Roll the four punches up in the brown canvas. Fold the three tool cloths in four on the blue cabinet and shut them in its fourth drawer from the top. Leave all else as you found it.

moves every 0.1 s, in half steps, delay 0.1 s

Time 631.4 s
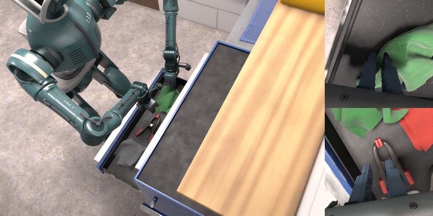C559 R449824439509599511575500434022e411741372 L472849480497594466472466410010e477739547

R502500503
hold
hold
R496496493500502500500 L498496497502500499500
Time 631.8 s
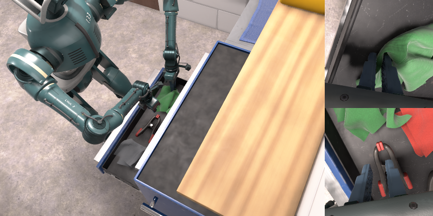C559 R449824440509599511577500436022e411741372 L472849480497594466472466410010e477739547

R491492484 L497490495503500498500
R486486476500504500500 L497482490508500498500
R484480468500506500500 L497476488510500497500
R483476466501506497500 L495472487510500497500
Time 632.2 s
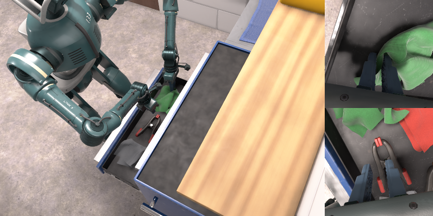C559 R447822436509599510575500434022e408738367 L471847478498595469472470409010e478738546

R483474466500506500500 L495468487510500497500
R482472464500506500500 L496466486510500497500
R482470464500506500500e475470466 L496464486510500497500
R482468464500506500500 L495460487511500498500
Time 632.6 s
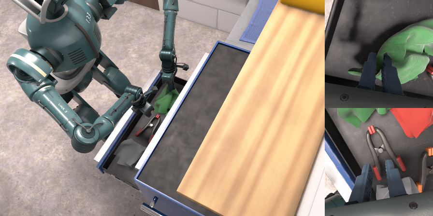C559 R443816428510599510572500430022e402733359 L470839476501597477471478407010e479736544

R483466463500504500500 L495458487511502498500e513478483
R484464461500504500500 L496456486510506497500e514476480
R483460459502506499500 L495452484510508497500e512478481
R483456459502506499500 L495446484510508497500e512476481
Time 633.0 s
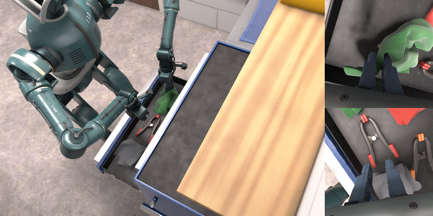C559 R439808419511599510569500428022e394727352 L469830473502599484468486406010e482731541

R485454458502504499500 L497442483510508497500e512472481
R485450458502504499500 L497440483510508497500e511472480
R485448458502506499500 L498438485511508496500e511472480
R486450460499506498500 L497436488511508496500e511470482
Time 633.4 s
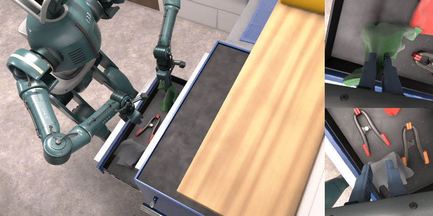C559 R436797410513599511566500425022e384719345 L469817469505600492462494408010e485725537

R489450460499506498503 L498436489510510497500e509466483
R489448465502506499500 L500436488506514499500e508460493
R488448468502504499500 L500436488502518499500e504462502
R488446468502504499500 L499434491500518500500e500464504
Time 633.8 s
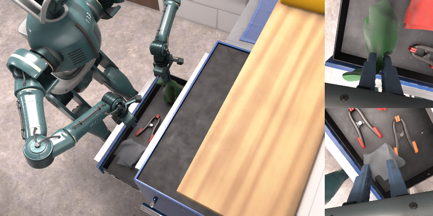C559 R433786401514598511563500422025e373713341 L469802467506600497453500412010e486717535

R489444469502506499500 L499432491500518500500
R491444468 L500430493500520500500
R492446470500504500500 L500430493500520500500
R491446473502506499500 L499432491500520500500
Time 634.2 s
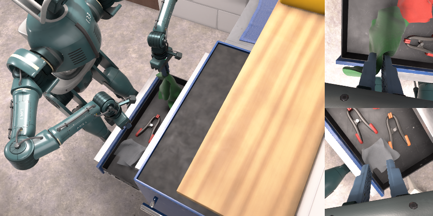C559 R431773394516598512560500420025e363708340 L469787465506600495440500420010e485709537

R492448475502506499500 L499432491501520502500
R496452477501504497500 L501432490500520500500e496464505
R499454478 L503432489499520498500e495462503
R499456475502502499500 L500430488499520498500e495466503
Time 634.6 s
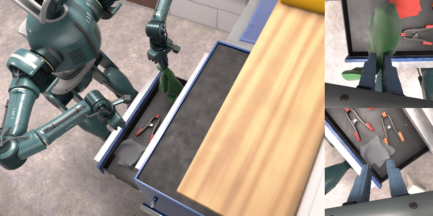C559 R429761389518598512557500418025e356705339 L469771463505600494429500430010e484701538

R502458476502504499500 L500430488498522501500e494470501
R503460477501504497500 L501432486497522499500
R505458476501502497500 L503432485497522499500
R505460476502502499500 L503430485497522499500
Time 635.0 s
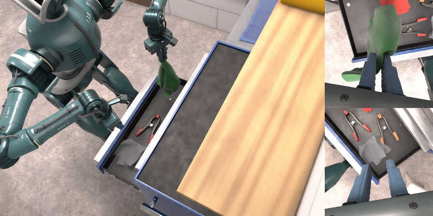C559 R430752383520597513555500417025e352703339 L469756460505600492418499443010e483695538

R508462477501502497500 L503430485499522498500
R509464479501502497500 L502432483498522497500
R509464479502502496500 L502434483496522498500
R510466481 L503436482497524499500e494472490
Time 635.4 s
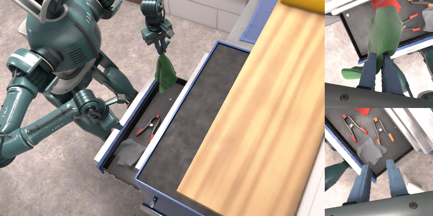C559 R431743378522597514554500416025e351701340 L470740456505599489409500458010e482690536

R511470480502502499500 L502436480497524499500
R514474480502504499500 L503438477499522498500
R515476482501502497500 L503442477502522499500
R515478482502500496500 L505444476504522500500
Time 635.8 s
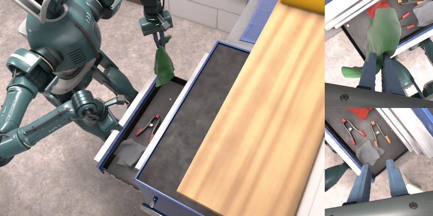C559 R434737374523596515553500415025e352700340 L470726452503599487403500475010e481684531

R515478482502500496500e504490502 L505444474507522500500
R518478483e508488502 L505446469507522500500
R519480482501500497500e510492501 L506446466507522500500
R522482482502500496500 L508448463506522499500
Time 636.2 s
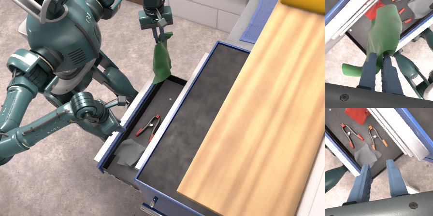C559 R438731370526595516553500415025e354698340 L472712444501600493400500495010e480679520

R522484482502500496500 L507450461506522499500e484470445
R522486482502500496500 L509452460507522500500e475460445
R522486482 L509454460507522500500e466452450
R520490486501502497500 L508462465506518499500e467458459
